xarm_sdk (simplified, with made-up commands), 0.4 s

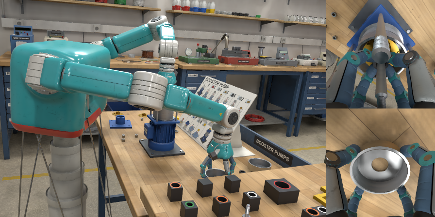R 598 -196 26, 0 0 -100, -40 92 0, 77, tips 0 -46 123, 45 0 123, 0 44 123, -45 0 123. L 391 50 202, 0 -1 -100, 92 39 -1, 15, tips 0 14 122, 14 0 122, 0 -14 122, -14 0 122. Base. Camera 442 -1094 498, -4 96 -27, 100 7 7
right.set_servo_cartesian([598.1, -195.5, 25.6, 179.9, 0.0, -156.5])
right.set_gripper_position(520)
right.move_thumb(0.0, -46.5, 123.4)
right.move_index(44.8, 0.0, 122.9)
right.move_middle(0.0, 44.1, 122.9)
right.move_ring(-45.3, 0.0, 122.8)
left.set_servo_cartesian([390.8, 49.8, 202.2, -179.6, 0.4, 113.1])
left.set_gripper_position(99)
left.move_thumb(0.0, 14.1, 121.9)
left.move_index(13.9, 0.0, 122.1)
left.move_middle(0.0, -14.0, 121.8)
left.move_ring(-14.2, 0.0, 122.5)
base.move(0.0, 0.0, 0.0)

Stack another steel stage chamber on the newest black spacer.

right.set_servo_cartesian([598.1, -195.3, 25.4, 179.9, 0.0, -156.5])
right.set_gripper_position(422)
right.move_thumb(0.0, -35.5, 122.3)
right.move_index(18.9, 0.0, 117.8)
right.move_middle(0.0, 20.2, 117.9)
right.move_ring(-19.6, 0.0, 117.9)
left.set_servo_cartesian([390.8, 49.8, 201.3, -179.5, 0.4, 113.1])
left.set_gripper_position(144)
left.move_thumb(0.0, 18.1, 121.5)
left.move_index(17.9, 0.0, 121.8)
left.move_middle(0.0, -18.2, 121.4)
left.move_ring(-18.2, 0.0, 122.2)
base.move(-0.2, 0.0, 0.0)
